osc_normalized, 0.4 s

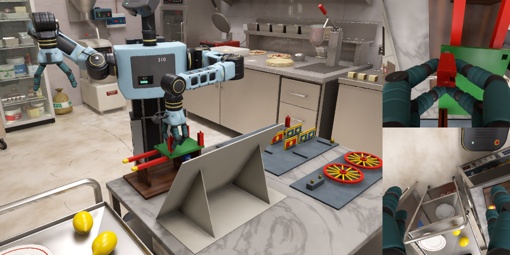R 263 -395 365, 0 0 -100, 0 100 0, 112, tips 19 -66 131, 19 66 131, -19 66 131, -19 -66 131. L 477 2 160, -1 0 -100, -92 -38 1, 12, tips 18 14 130, 19 -14 131, -19 -5 129, -19 5 129. Base. Camera 1523 -227 645, -90 25 -37, 28 96 -2

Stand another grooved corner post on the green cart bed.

[0.000, 0.000, 0.000, 0.000, 0.000, 0.000, -1.00, 0.000, 0.000, 0.000, 0.000, 0.000, 0.000, 0.000, 0.000, 0.000, 0.000, 0.000, 0.000, 0.000, 0.004, 0.002, 0.000, 0.000, 0.000, 1.00, 0.000, 0.000, 0.000, 0.000, 0.000, 0.000, 0.000, 0.000, 0.000, 0.000, 0.000, 0.000, 0.000, 0.000, 0.000]
